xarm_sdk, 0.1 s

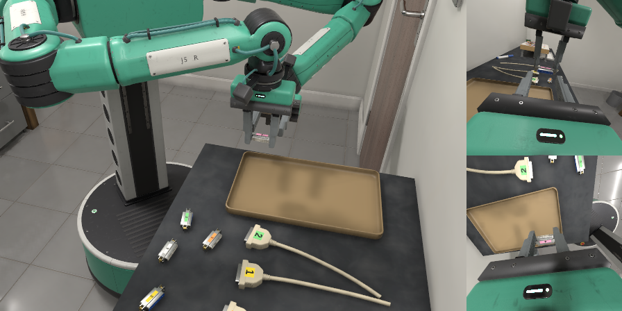R 608 47 142, 1 1 -100, -71 -70 -1, 37. L 568 90 132, 71 -70 0, -70 -71 1, 48. Camera 1162 -344 609, -69 41 -60, 50 86 2
right.set_servo_cartesian([607.8, 47.3, 142.5, -179.5, -0.1, -45.4])
right.set_gripper_position(287)
left.set_servo_cartesian([567.9, 90.3, 131.7, 64.0, -89.6, 71.2])
left.set_gripper_position(373)

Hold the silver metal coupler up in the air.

right.set_servo_cartesian([607.9, 47.1, 142.4, -179.5, 0.0, -45.4])
right.set_gripper_position(2)
left.set_servo_cartesian([576.3, 80.0, 131.6, 55.7, -89.7, 79.6])
left.set_gripper_position(354)
